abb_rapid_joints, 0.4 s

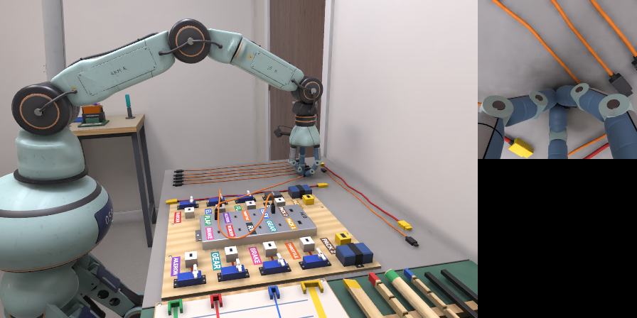R joints -3 54 57 0 61 -12, 641 38 17, 0 0 -100, 96 27 0, 5, tips 0 -9 145, 9 1 144, -11 7 145. Torso joints 270. Base. Camera 302 -831 367, 15 94 -31, 98 -17 -4
MoveAbsJ [-3.2,54.4,56.6,-0.4,60.9,-12.3], vmax, fine, tool0;
g_MoveTo 4.5;
Set_thumb [0.0,-8.6,145.0];
Set_index [9.2,1.5,144.4];
Set_middle [-10.7,7.0,145.4];
Set_torso [269.9];
Set_base [0.0,0.0,0.0];

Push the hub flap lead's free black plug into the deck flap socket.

MoveAbsJ [-3.3,55.2,55.2,-0.4,61.5,-13.2], vmax, fine, tool0;
g_MoveTo 0.0;
Set_thumb [0.0,-1.1,141.1];
Set_index [-0.7,-1.0,139.2];
Set_middle [0.9,-0.4,138.7];
Set_base [0.1,0.0,0.0];
